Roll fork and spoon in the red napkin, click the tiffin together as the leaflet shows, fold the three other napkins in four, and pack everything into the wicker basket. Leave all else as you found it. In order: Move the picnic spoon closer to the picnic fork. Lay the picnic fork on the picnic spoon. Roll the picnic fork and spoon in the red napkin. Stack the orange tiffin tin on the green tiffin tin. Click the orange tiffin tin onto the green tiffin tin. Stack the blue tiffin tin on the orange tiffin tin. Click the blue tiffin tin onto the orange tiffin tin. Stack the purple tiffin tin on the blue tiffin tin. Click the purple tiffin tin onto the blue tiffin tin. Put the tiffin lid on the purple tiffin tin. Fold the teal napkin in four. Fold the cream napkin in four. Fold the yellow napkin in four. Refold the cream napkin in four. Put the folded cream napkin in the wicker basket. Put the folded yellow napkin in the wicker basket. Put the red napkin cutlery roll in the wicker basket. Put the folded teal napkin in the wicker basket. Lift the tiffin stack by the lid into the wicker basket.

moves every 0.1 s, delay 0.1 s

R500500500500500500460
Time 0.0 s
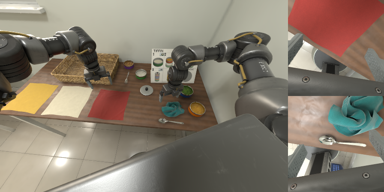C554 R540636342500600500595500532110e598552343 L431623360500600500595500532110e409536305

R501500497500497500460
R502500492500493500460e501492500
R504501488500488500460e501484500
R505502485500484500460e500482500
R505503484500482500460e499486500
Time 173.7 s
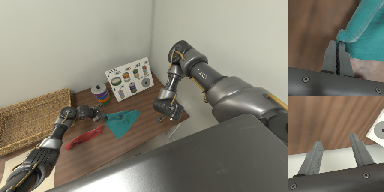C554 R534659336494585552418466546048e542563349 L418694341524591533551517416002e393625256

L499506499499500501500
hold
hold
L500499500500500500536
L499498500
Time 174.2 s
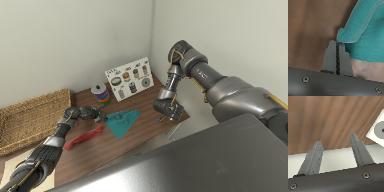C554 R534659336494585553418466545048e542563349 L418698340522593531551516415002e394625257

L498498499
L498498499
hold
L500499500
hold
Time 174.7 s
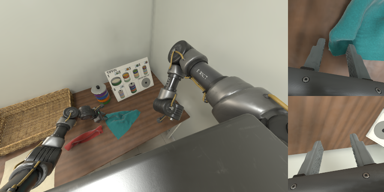C554 R534659336494585552418466546048e542563349 L417697340522593531551516415038e394625257

hold
R495502501498496499490 L501492495499502502500
R489505503497491497500 L502484490498504504500
R485508507496487497500 L506478485497506505500
R481511508494485497500e565510497 L511478480496507506500
R477512510494483497500e553515495 L514485477496509507500e497496502
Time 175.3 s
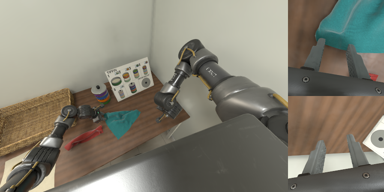C554 R530662338491588547411472535038e565565350 L419690335518595527544517412038e392625256

R475514509494482496500e533514494 L518493474496510508500e494493504
R473515509494483496500e515510496 L520497473496510507500e492492506
R472516510494483497500e501506499 L522499473496509506500e494492508
R472518510493484496500e490504500 L524500472496509506500e497492511
R471519510492485495500 L525500473496509506500e497488515
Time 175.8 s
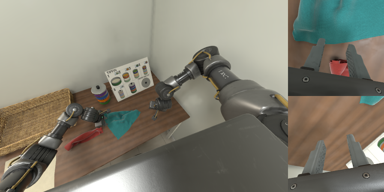C554 R517669343486593535402481511038e572569349 L428687323510598519528516405038e389622258

R466520512491486494500 L526500473496510506500e497482522
R462522514490487494500 L525502472495509505500e499480526
R462524513489488493500 L522507473494508504500e504485524
R464527511489487493500 L522513473494508502500e509491520
R472529509490487493500 L522518476494507502500e512494517
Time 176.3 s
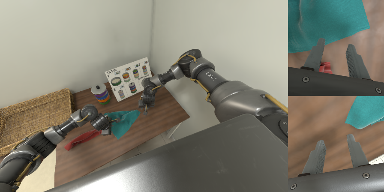C554 R499681350490599514401492488038e552573348 L441688308502599511510511401038e389614268

R481531506491489493500 L520520478494506502500e514496515
R490529503494493496500e473525485 L516517483495505501500e512496512
R498524501e492525489 L511513488497504501500e508497509
R502514500 L506507494e505498506
hold
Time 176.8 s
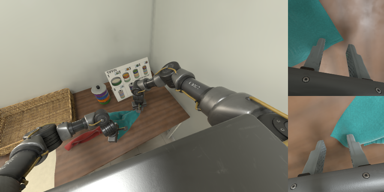C554 R490697352499600499404498472038e535585341 L450697298500600503500503400038e395612276

hold
hold
hold
hold
R500506501500499500500 L500505501
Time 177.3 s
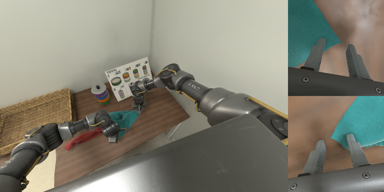C554 R490698352498600500404498472038e535586341 L450698297500600502499502400038e396612276

R499512501500498500500 L498511501
R498514499500498500500 L497514501
R498512500500498500500 L497512501
R499507500 L499507500
R500503500500499500500 L500502500
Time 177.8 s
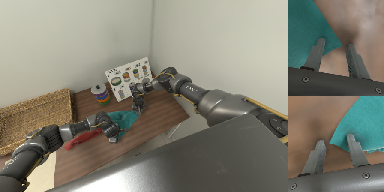C554 R489703353498600499405498470038e532590339 L449703298499600502499502400038e396614275

R500500500
hold
L500500500
R500501500 L500501500
R500502500 L500502500
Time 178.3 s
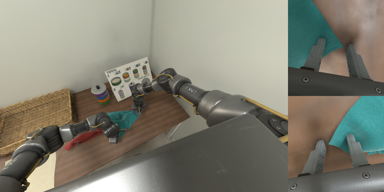C554 R489704353498600499405498469038e532591338 L449704298499600502499502400038e396614274

R500503499 L500502500
L500502500
L500503500
R500503500
hold
L500502500
hold
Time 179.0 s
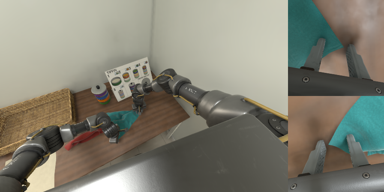C554 R489704353498600500405498469038e532591338 L449704298499600502499502400038e396614275

hold
R500503500500500499496 L500502500499500500496
L500502501
R499502499 L500502502
R499502499500500499496 L500502502500500500496
hold
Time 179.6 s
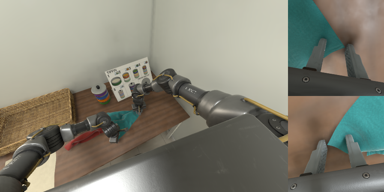C554 R488704353498600500405498469030e532591338 L449704299500600502499502400030e396614275

R499503500500500500496 L500502501500500500496
R498503499 L499502502
R499502499500500499496 L499502502499500500496
R498503499
R499503500500500499496 L499503502500500500496
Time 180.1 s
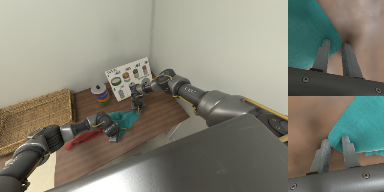C554 R488704352498600500405498469022e530591338 L449704299500600502499502400022e396614275

R499503499 L500503502
R499503500500500500496 L500502502499500500496
R499503500
R499503500499500500496 L499503502500500500496
L499503502
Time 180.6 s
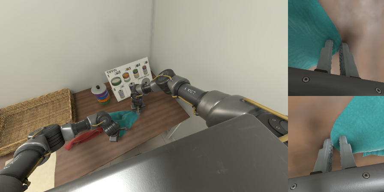C554 R487704352498600499405498469010e530591338 L449704301500600502499502400010e397614276

R499503499500500499497 L499502502500500500497
hold
R499503499500500500497 L499503502499500500497
R498503499 L499503502
L499503502
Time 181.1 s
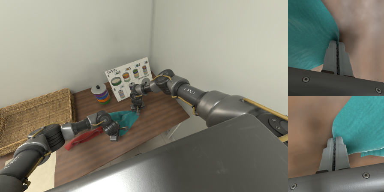C554 R486704352498600500405498469002e529591337 L449704301500600502499502400002e397613276

R498503499 L499502502
L499502502
R497503499499500499505 L499503502500500500505
L499503502
R498503499500500500500
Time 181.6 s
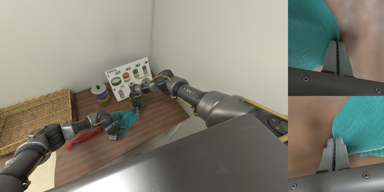C554 R485704352499600499405499469002e528592337 L449704302500600502499502400002e397613276

L499502501
hold
L499503501
hold
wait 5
R499498499499504500500 L498496501501498499500
